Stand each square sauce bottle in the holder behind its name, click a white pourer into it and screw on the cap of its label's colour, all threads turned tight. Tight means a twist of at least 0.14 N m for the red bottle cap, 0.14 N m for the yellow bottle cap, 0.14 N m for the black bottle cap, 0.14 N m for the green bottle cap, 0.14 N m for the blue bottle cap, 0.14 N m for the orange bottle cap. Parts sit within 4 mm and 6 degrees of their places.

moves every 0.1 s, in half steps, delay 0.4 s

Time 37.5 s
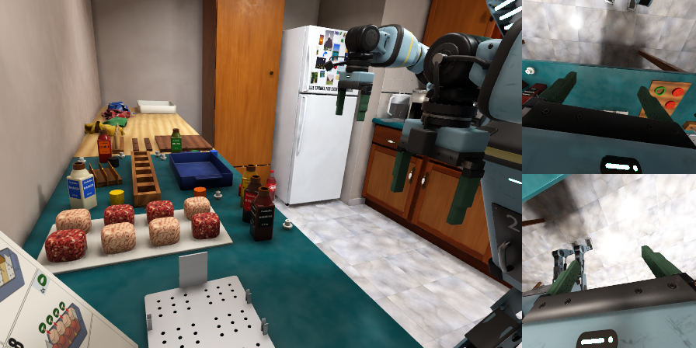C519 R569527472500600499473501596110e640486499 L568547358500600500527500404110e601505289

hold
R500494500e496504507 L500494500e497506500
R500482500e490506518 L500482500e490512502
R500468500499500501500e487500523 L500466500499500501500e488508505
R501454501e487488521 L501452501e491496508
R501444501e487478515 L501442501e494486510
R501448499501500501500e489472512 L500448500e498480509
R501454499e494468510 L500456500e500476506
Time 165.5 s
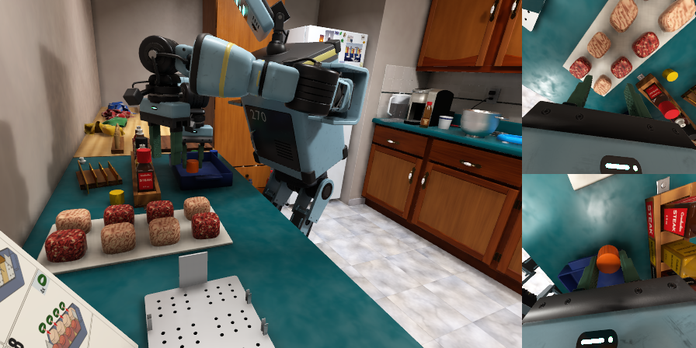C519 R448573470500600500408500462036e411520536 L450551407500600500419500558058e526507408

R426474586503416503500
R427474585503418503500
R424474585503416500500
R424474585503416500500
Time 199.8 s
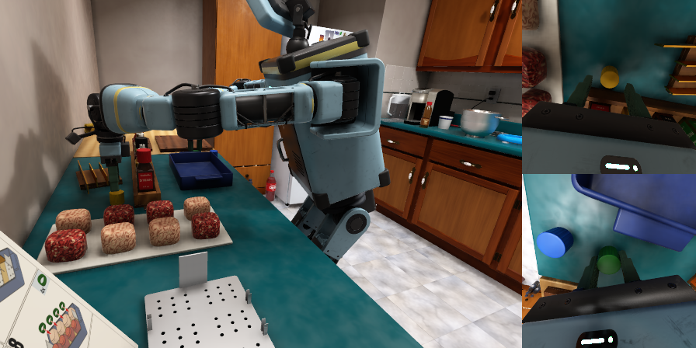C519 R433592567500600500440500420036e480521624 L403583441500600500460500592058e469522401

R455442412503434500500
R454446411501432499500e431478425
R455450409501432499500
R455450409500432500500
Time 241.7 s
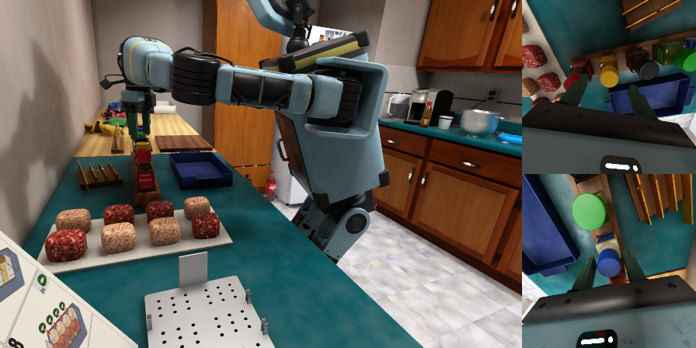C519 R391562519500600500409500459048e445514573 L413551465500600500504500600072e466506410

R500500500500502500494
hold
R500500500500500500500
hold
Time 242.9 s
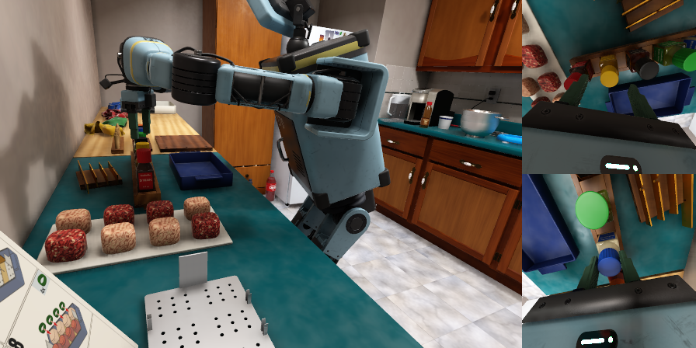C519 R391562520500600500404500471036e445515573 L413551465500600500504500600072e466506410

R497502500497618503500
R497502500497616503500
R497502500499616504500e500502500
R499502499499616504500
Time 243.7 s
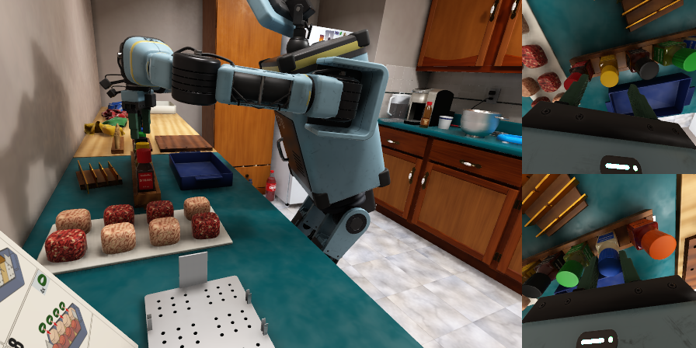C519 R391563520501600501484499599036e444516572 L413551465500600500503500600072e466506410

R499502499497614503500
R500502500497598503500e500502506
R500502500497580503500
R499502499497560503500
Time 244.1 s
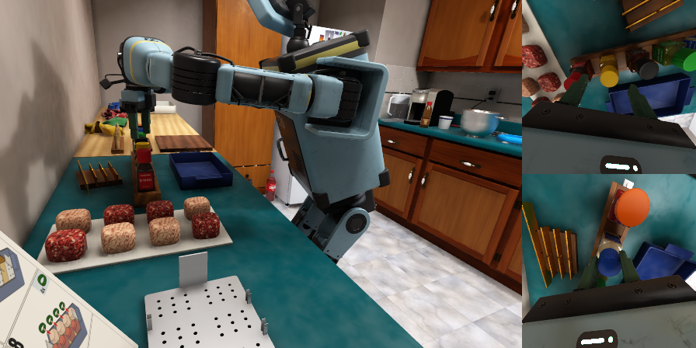C519 R391563520501600501564499577036e445516572 L413551465500600500504500600072e466506410

R497502497497542503500
R497502497499524501500
hold
hold
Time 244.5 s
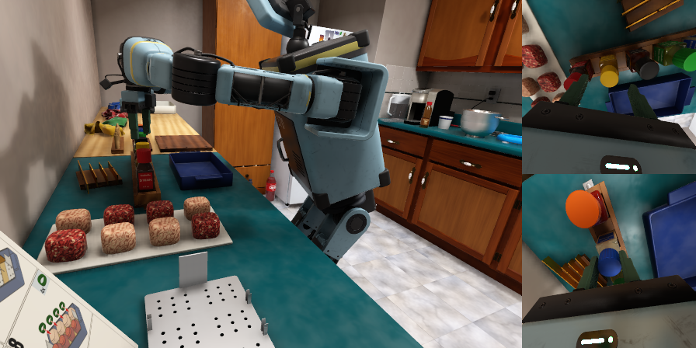C519 R391563520501600500597499526036e445517573 L413551465500600500504500600072e466506410

R497502497499492501500
R497502497499484501512
hold
hold
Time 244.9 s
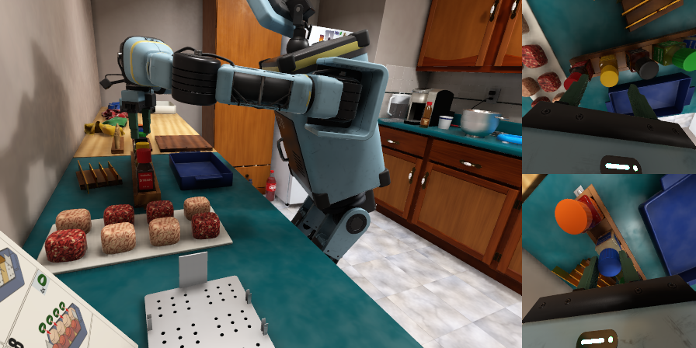C519 R391563520501600500600499506036e445518573 L413551465500600500504500600072e466506410

R500500500499498501500
R501496501
R501480501
R501458501
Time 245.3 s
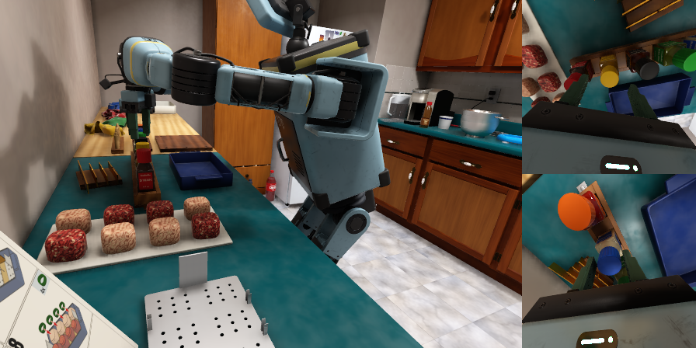C519 R391563520501600500599499513048e445518572 L413551465500600500503500600072e466506410

R507422501501502501500
R523394504501504501524e500442508
R557398508500506500500e512426538
R587424516500508500500e525422565
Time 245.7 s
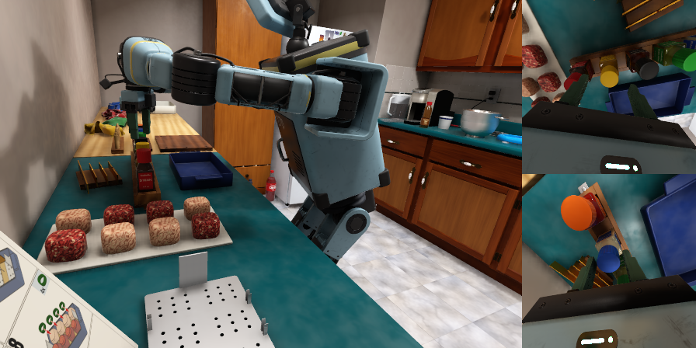C519 R391560520500600499599500513048e445518573 L413551465500600500503500600072e466506410

R595456520500510500500e529442569
R586486518500508497500e526474558
R557498511500504497500e518488537
R530502505e510494519
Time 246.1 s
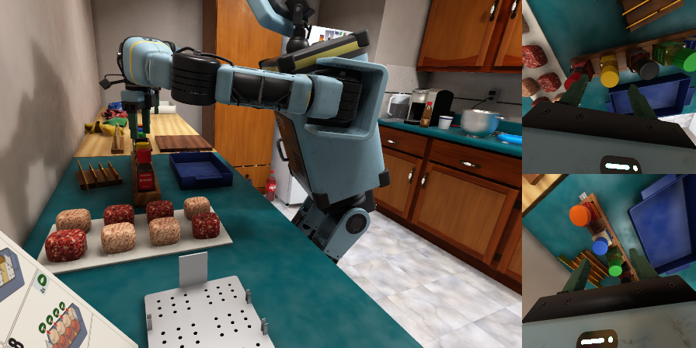C519 R399540521499600500599501510072e445506577 L413551465500600500503500600072e466506410

R511500499e505494507
R503500500
hold
hold
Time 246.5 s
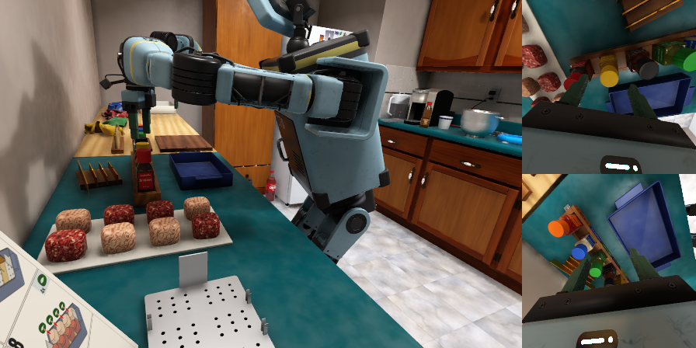C519 R415536524499600500600501506072e451498589 L413551465500600500504500600072e466506410

R500502500
hold
L509494502
L524486503
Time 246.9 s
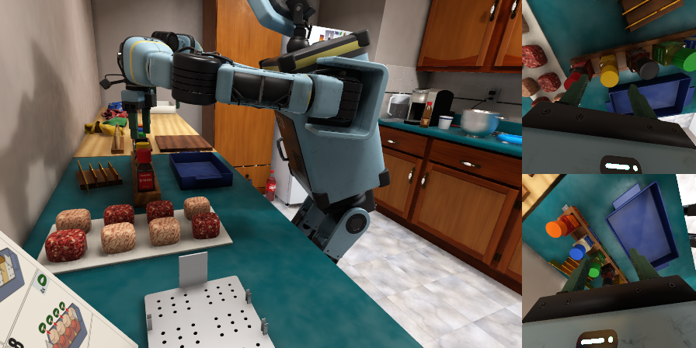C519 R415536524500600500600500506072e451497589 L413551465500600500503500600072e466506410

L550470507
L582450514e515474462
L594444514e515466465
L586450512
L564462509
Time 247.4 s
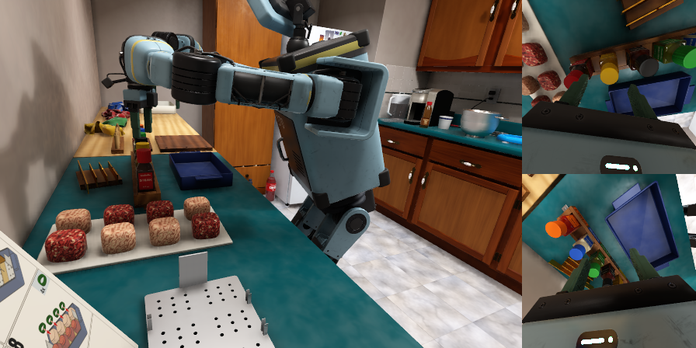C519 R415536524500600500600500506072e451497589 L415550466500600500503500600072e467505408

L537478506
L516492503
hold
hold
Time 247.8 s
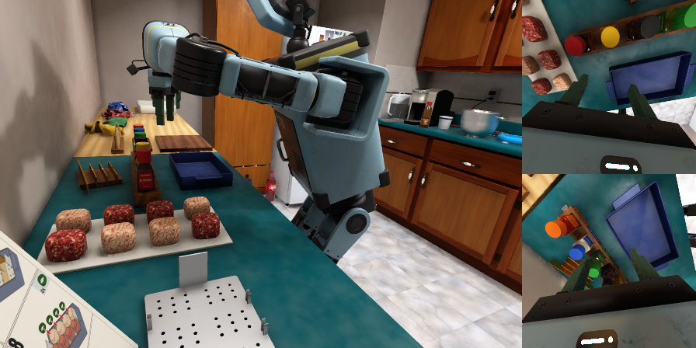C519 R415536524500600500600500506072e451497589 L433539468499600500503500600072e469499402

L500498500
hold
L500500500
hold
hold
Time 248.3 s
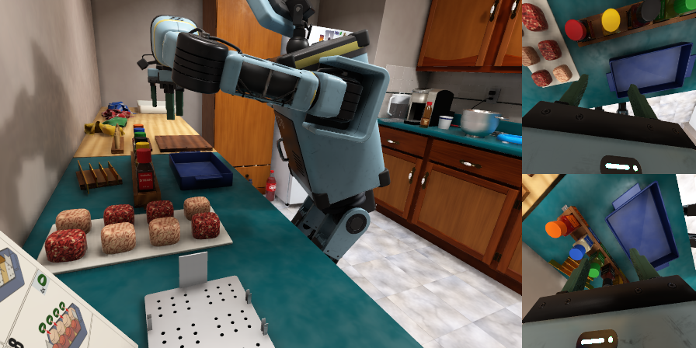C519 R415536524500600500600500506072e451497589 L438536469500600500503500600072e470498401

hold
hold
hold
hold
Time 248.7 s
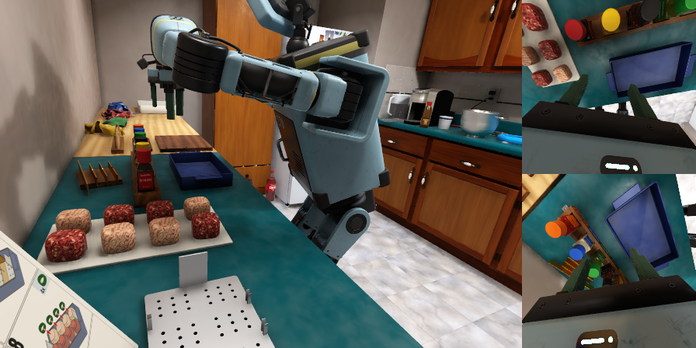C519 R415536524500600500600500506072e451497589 L438536469500600500503500600072e470498401

hold
hold
hold
hold
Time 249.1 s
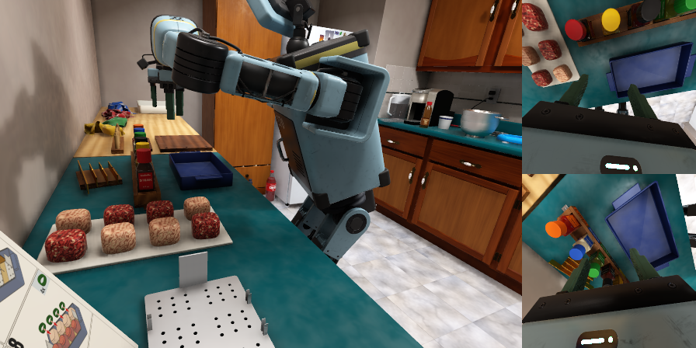C519 R415536524500600500600500506072e451497589 L438536469500600500503500600072e470498401

done
